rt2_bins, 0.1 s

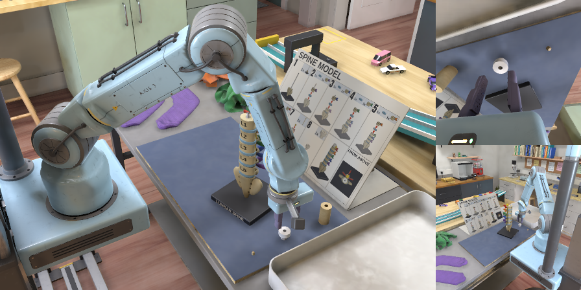R 461 -249 73, 0 0 -100, -100 3 0, 38. Base. Camera -48 -874 871, 39 72 -58, 87 -49 -2

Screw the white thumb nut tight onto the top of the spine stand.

0 128 129 123 128 128 123 122 128 128 128
